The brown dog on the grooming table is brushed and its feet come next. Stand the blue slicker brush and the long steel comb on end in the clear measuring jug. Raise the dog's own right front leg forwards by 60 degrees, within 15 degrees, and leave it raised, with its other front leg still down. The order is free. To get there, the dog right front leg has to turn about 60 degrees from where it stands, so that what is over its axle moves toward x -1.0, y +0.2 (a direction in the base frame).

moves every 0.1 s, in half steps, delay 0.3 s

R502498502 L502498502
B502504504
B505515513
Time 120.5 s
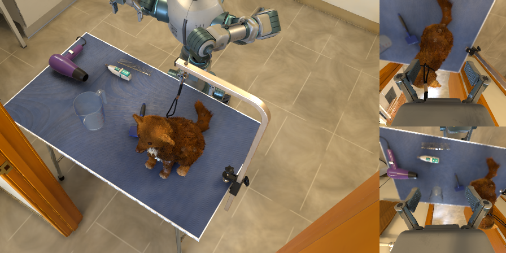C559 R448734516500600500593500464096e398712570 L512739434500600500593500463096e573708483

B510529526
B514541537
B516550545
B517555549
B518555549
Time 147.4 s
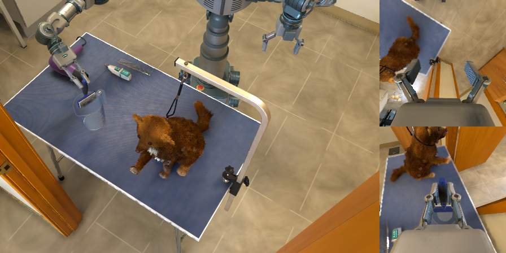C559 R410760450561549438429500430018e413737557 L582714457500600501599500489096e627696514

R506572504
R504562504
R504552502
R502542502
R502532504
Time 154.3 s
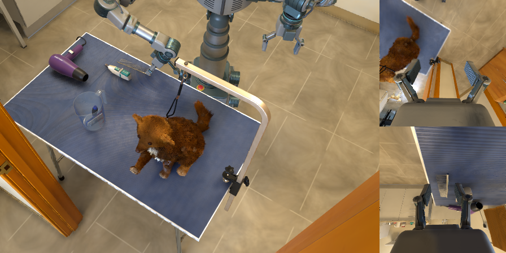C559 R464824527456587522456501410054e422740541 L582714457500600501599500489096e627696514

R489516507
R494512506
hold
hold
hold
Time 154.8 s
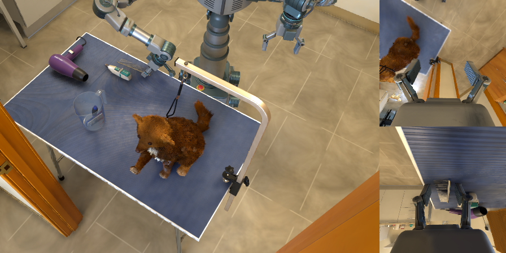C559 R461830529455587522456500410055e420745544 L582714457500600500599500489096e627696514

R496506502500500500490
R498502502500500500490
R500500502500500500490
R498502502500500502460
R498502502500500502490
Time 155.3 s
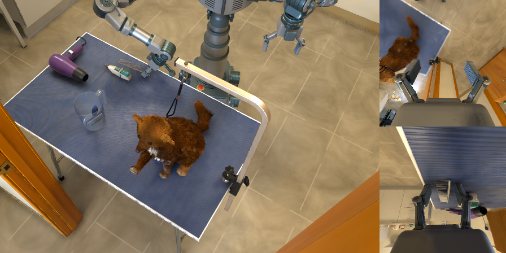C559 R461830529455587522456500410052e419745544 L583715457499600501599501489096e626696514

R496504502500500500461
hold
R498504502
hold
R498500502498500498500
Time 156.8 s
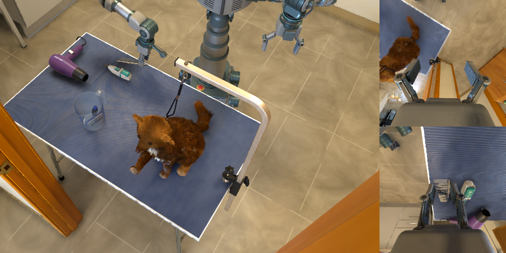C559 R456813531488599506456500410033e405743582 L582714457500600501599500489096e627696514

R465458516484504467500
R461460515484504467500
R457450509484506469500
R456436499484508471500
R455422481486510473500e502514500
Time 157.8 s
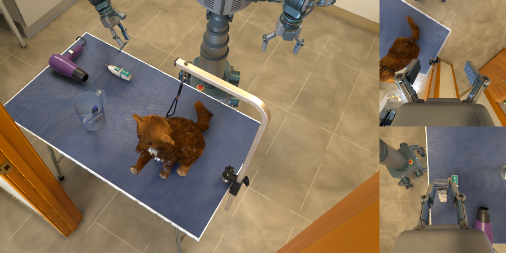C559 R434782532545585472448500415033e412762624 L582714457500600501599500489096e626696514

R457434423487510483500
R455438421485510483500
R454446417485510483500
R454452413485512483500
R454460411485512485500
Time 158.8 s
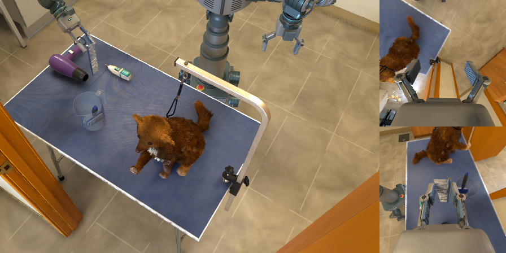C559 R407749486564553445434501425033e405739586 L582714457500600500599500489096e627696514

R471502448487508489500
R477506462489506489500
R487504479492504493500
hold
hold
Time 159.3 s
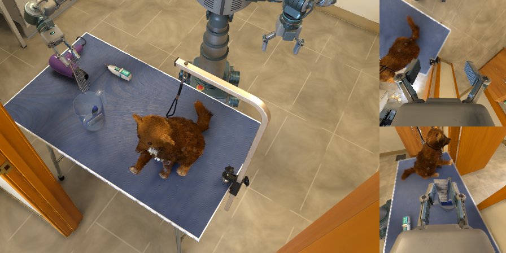C559 R397749468565538435429500429033e408735570 L582714457500600500599500489096e627696514

hold
hold
hold
hold
R506494504
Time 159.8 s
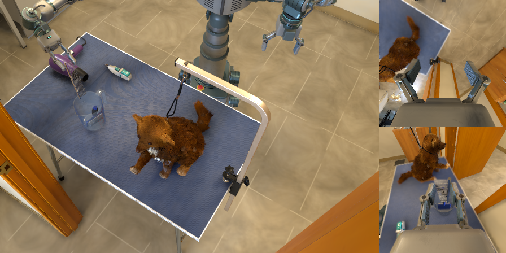C559 R395750465565534432428500430033e409736566 L582714457500600501599500489096e627696514

hold
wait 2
R504524504
R506552504
R504570504500500500500
R504578504
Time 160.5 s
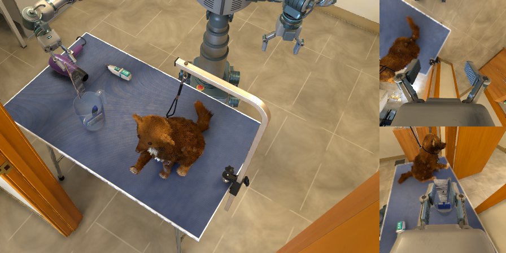C559 R395752466565534433428500430033e409737567 L582714457500600501599500489096e627696514

R504582502
R504582502502500502500
R504574504
R504566504
R504554504
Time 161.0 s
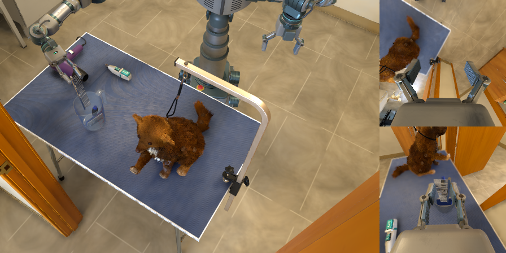C559 R395775465565535433428500430033e408745567 L582714457500600501599500489096e627696514

R504544502
R504534502
R504524504
R504510504502500502500
hold
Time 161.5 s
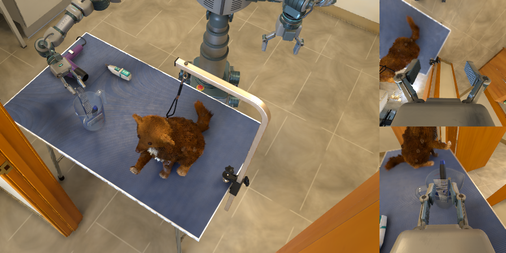C559 R396789465565535433428500430033e409750564 L582714457500600501599500489096e627696514

hold
hold
R504500502502500500536
hold
hold
hold
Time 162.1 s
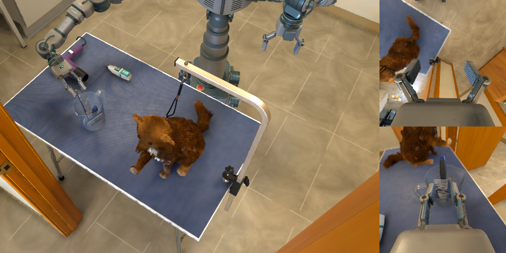C559 R395792466565536433428500430033e410752563 L582714457500600501599500489096e627696514

hold
hold
R495488510
R480476525
R465464542e498488504
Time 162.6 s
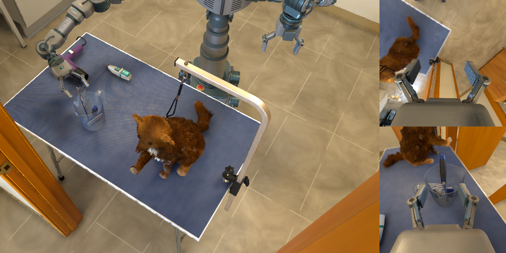C559 R396792466565536433428501430070e410752563 L582714457500600501599500489096e627696514

R458452551e497484508
R456444553e498488502
R461442549
R467442542
R476440532
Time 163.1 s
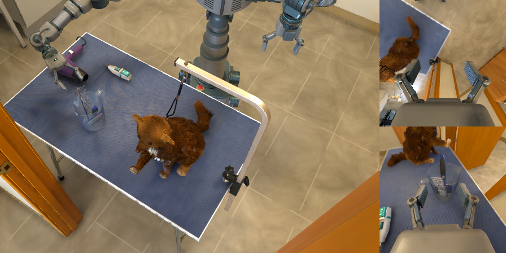C559 R388786473565536433428500431070e409749566 L582714457500600501599500489096e627696514

R489454521
R499478510
hold
hold
hold
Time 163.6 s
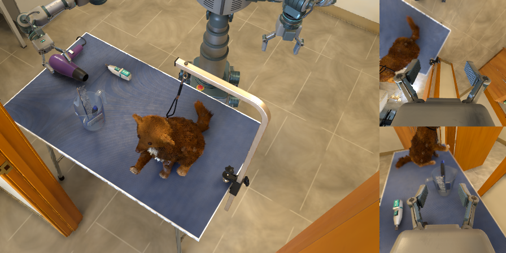C559 R378772483565536433428500430070e408745567 L582714457500600501599500489096e627696514

hold
R508494505
R508494505
R508494505
hold
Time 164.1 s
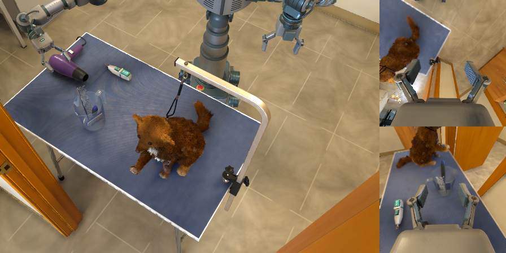C559 R378771483565536433428500430070e408745566 L582714457500600501599500489096e627696514

hold
hold
hold
hold
hold
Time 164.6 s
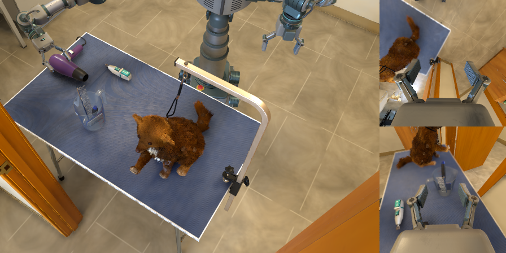C559 R379771483565536433428500430070e408745568 L582714457500600501599500489096e627696514

hold
hold
hold
hold
hold
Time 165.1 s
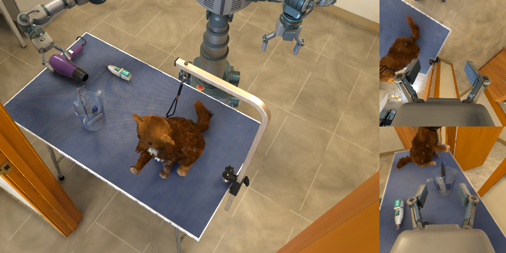C559 R379771483565536433428500430070e408745568 L582714457500600501599500489096e627696514

done
